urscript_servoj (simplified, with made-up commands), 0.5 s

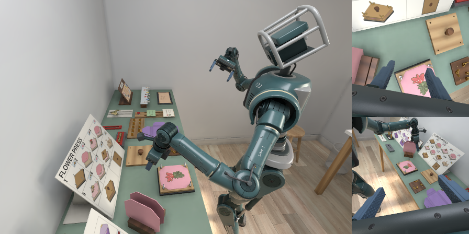R joints 43 49 -4 129 -65 85 -40, 337 -141 432, 11 87 -47, 92 9 39, 110. L joints 14 60 3 100 -114 89 11, 466 450 185, 37 -12 -92, 1 -99 13, 63. Torso joints 447. Base. Camera 166 959 754, 32 -80 -51, -92 -40 5
right: servoj([0.7582, 0.8553, -0.0615, 2.2437, -1.1355, 1.4787, -0.7029])
right: rq_move(0)
left: servoj([0.2384, 1.0421, 0.0522, 1.7534, -1.9875, 1.5467, 0.1885])
left: rq_move(108)
set_torso([0.447])
set_base([0.000, 0.000, 0.0000])

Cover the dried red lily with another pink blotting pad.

right: servoj([0.7632, 0.8552, -0.0632, 2.2423, -1.1344, 1.4796, -0.7004])
left: servoj([0.0081, 0.9870, 0.4476, 1.7195, -2.0378, 1.6016, -0.1052])
set_torso([0.446])
